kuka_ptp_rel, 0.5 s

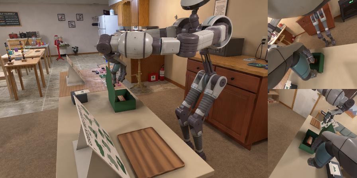R joints 105 58 -85 97 112 -61 -49, 711 -230 237, 1 0 -100, 16 99 0, 34, tips 22 31 153, 29 86 154, 6 86 155. L joints 107 29 -80 56 113 -103 -118, 827 190 259, 13 -6 -99, 83 54 8, 36, tips 22 -29 153, 29 -86 154, 6 -86 154. Torso joints 475. Base. Camera 1126 1207 586, -35 -87 -35, -93 38 -2

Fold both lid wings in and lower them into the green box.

R: PTP_REL {A1 0.05, A2 -0.02, A3 -0.02, A4 0.10, A5 -0.08, A6 0.02, A7 0.14}
R: GRIP(33.6)
L: PTP_REL {A1 -0.36, A2 -4.13, A3 -0.54, A4 -4.13, A5 -2.57, A6 -2.00, A7 -7.87}
L: GRIP(36.0)
